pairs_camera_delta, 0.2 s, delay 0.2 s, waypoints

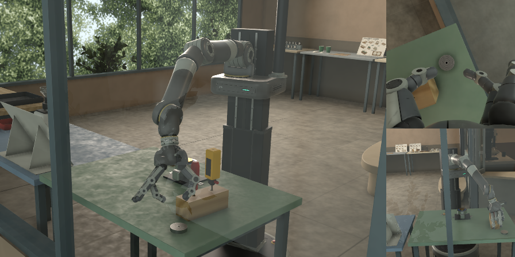R -62 230 1563, 9 98 -16, -95 3 -32, 56, tips 0 -41 164, 30 124 157, 0 39 166, -30 122 159. Camera 1529, 2 -97 -26

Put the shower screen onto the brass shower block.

position x=+18 y=+49 z=-6 rotation rx=-0.4 ry=+0.0 rz=+0.3 grip=+1 thumb thumb_x=+0 thumb_y=+0 thumb_z=+0 index index_x=+0 index_y=+0 index_z=+0 middle middle_x=+0 middle_y=+1 middle_z=+1 ring ring_x=+0 ring_y=+4 ring_z=-4
